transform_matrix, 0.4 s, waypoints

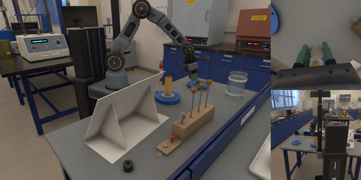R 455 261 985, 23 16 -96, 58 -82 0, 35. Base. Camera 726 -755 1334, -53 75 -39, 83 56 -3
matrix: 0.783 0.579 0.226 0.455 0.558 -0.815 0.156 0.261 0.275 0.004 -0.961 0.985; gripper: 0.035
base: 0.000 0.000 0.000

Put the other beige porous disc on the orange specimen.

matrix: 0.759 0.613 0.219 0.373 0.592 -0.790 0.162 0.230 0.273 0.007 -0.962 1.024; gripper: 0.031
